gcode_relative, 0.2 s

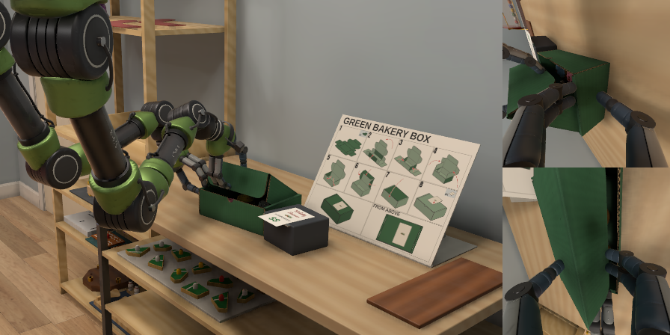R 657 81 123, 40 5 -91, -91 -11 -41, 59, tips 0 -41 146, 12 36 146, -12 35 147. L 635 188 70, 27 -75 -60, 3 63 -77, 29, tips 0 24 145, 12 -23 146, -12 -23 146. Base. Camera -336 -1170 614, 62 73 -28, 77 -64 1

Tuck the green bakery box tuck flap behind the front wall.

T1 G91 G1 X-4.6 Y2.4 Z4.4 A-1.1 B9.2 C-1.6 S54.6
T1 M100 (thumb) 0.0 -1.8 -0.9
T2 G91 G1 X0.0 Y0.0 Z0.0 A0.0 B0.0 C0.0 S14.8
T2 M100 (middle) 0.0 1.1 -0.3
